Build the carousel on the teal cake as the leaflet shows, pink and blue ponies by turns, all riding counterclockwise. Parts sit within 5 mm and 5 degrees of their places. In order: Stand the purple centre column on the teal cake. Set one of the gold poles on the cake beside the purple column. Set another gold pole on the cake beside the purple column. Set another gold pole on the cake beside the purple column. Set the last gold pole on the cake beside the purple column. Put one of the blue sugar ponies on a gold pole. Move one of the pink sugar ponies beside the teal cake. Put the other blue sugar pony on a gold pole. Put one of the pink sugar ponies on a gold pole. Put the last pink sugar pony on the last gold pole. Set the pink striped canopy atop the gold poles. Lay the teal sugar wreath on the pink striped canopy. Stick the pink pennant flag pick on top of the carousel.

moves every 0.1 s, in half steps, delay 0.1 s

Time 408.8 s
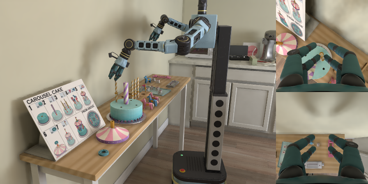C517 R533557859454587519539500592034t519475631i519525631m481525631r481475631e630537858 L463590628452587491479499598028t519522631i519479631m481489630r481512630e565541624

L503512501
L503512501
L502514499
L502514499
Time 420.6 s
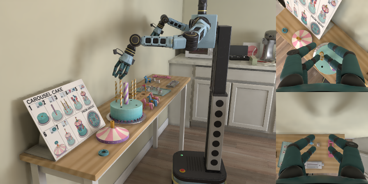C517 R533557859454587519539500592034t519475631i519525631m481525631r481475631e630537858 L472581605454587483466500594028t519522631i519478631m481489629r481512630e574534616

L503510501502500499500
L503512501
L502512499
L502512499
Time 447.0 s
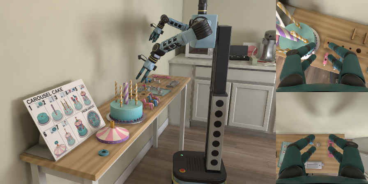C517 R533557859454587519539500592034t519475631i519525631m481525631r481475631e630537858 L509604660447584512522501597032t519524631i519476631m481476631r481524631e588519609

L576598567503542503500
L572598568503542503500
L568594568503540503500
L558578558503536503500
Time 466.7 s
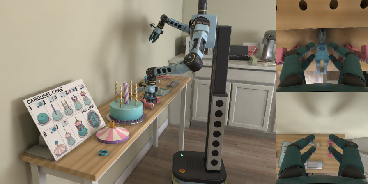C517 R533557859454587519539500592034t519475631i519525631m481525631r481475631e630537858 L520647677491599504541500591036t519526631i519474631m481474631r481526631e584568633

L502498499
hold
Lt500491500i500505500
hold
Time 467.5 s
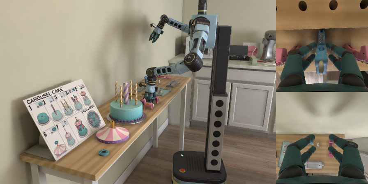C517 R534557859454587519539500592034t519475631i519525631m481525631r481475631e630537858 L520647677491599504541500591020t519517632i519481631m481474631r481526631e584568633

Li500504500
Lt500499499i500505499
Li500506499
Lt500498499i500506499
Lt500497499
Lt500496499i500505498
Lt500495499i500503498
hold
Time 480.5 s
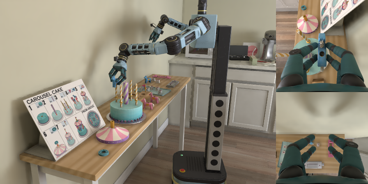C517 R534557859454587519539500592034t519475631i519525631m481525631r481475631e630537857 L466597628475579444409501542018t519517631i519483631m481485631r481515630e553543637

L503564501497500499500e487510524
L503566501497500499500
L504564499497500499500
L504556499e485510530
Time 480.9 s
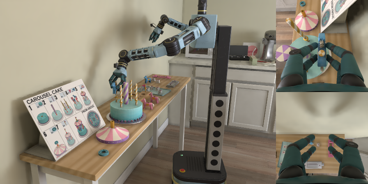C517 R533557859454587519539500592034t519475631i519525631m481525631r481475631e630537858 L466609628476578442409503541018t519517631i519483631m481485631r481515630e551546641

L504548499499500498500e487508530
L503536501e488506525
L503528501
L503516501500500500500
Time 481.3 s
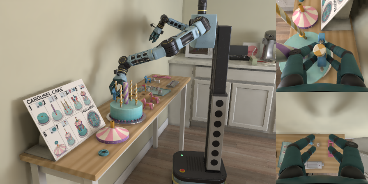C517 R533557859454587519539500592034t519475631i519525631m481525631r481475631e630537857 L466617628477578441409504541018t519517631i519483631m481485631r481516630e549547645

hold
Lt500497499m500502500r500499500
hold
hold
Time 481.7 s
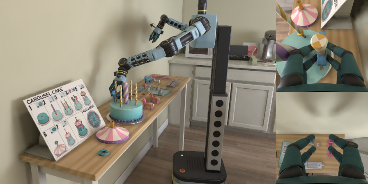C517 R533557859454587519539500592034t519475631i519525631m481525631r481475631e630537857 L466619628477578441409504541017t519516631i519483631m481486631r481515630e549548646

hold
Lt500499500i500502500
Lt500501500i500499500m500499500
Lt500502500i500498500m500497500r500503500
Lt500504500i500496500m500495500r500505500
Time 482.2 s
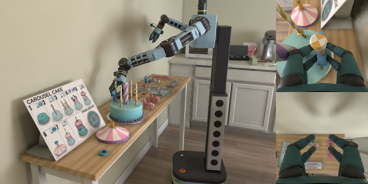C517 R533557859454587519539500592034t519475631i519525631m481525631r481475631e630537858 L466619628477578441409504541019t519517631i519482631m481486631r481515630e549548646

Lt500504500i500496500
Li500498500m500496500r500504500
Lt500502500m500497500
Lm500497500r500502500
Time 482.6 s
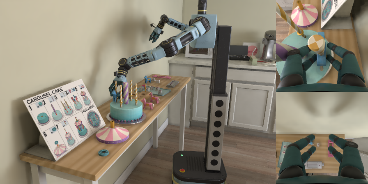C517 R533557859454587519539500592034t519475631i519525631m481525631r481475631e630537858 L466619628477578441409504541026t519521631i519479631m481481631r481520631e549548646

hold
hold
hold
hold
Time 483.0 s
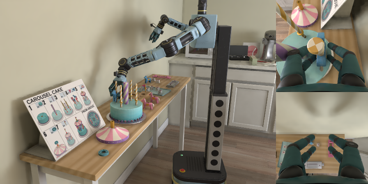C517 R533557859454587519539500592034t519475631i519525631m481525631r481475631e630537857 L466619628477578441409504541027t519521631i519479631m481479631r481521631e549548646

Le503512508
L502494499t500503500i500497500m500497500r500503500
L504470499e510510492
L503438497t500502500e511496475
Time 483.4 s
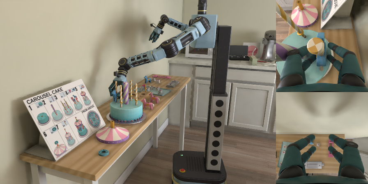C517 R533557859454587519539500592034t519475631i519525631m481525631r481475631e630537857 L466616628477578442409504541031t519524631i519476631m481476631r481523631e550549646

L503402497i500499500
L503380497
L504370499500502500500
L505372502500506500500
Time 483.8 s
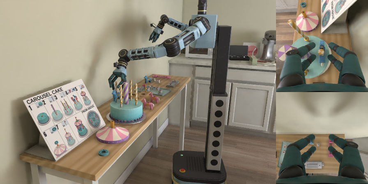C517 R534557859454587519539500592034t519475631i519525631m481525631r481475631e630537858 L466599628476578442409504542032t519524631i519476631m481476631r481524631e552544638

L520396514500516500500
L536424530500528500500
L554454547502538499500
L566476558501544497500
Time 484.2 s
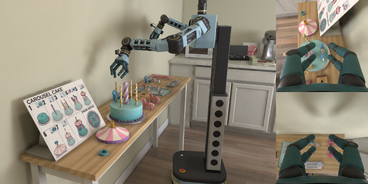C517 R533557859454587519539500592034t519475631i519525631m481525631r481475631e630537858 L471584633468577446416503554032t519524631i519476631m481476631r481524631e558539629

L573494566501546497500
L576508567503546497500
L575518570503546497500
L574524568503546497500
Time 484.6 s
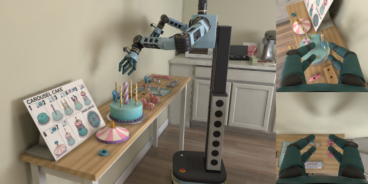C517 R534557859454587519539500592034t519475631i519525631m481525631r481475631e630537858 L484585646453578459437503578032t519524631i519476631m481476631r481524631e567536620

L571530566503548497500
L571536565503548497500
L570540563503548497500
L569544561503546497500
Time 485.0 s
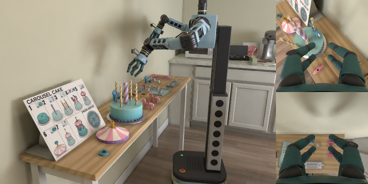C517 R534557859454587519539500592034t519475631i519525631m481525631r481475631e630537858 L495591658444579474461503592032t519524631i519476631m481476631r481524631e574534615

L567548560503546497500
L565554560503548497500
L564556556503548497500
L561558555503548497500
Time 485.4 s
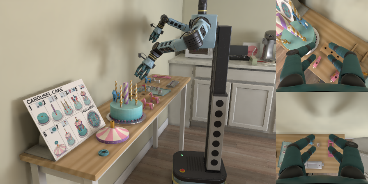C517 R534557859454587519539500592034t519475631i519525631m481525631r481475631e630537858 L504599668440580489485502599032t519524631i519476631m481476631r481524631e579533613

L561558553503546497500
L559556554503546497500
L545544552504540499500e524534502
L533532533502528499500e546556503
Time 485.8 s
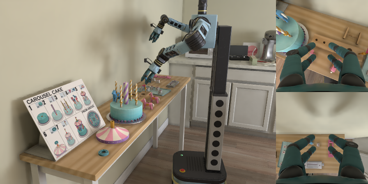C517 R533557859454587519539500592034t519475631i519525631m481525631r481475631e630537858 L514609679441580508514501599032t519524631i519476631m481476631r481524631e582535613

L522522526502520499500e570586512
L518518515502514499500e593602523
L519520500500510500500e600598531
L519522494498508501500e587574532
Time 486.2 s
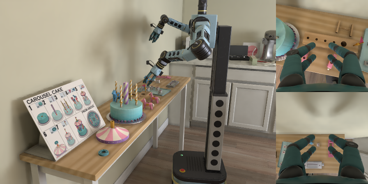C517 R534557859454587519539500592034t519475631i519525631m481525631r481475631e630537858 L517612682443581514523500597032t519524631i519476631m481476631r481524631e595551616

L521524499498512501500e564550527
L532536521498522501500e540530518
L541550534499534498500e522514509
L548558543499540498500e507504502
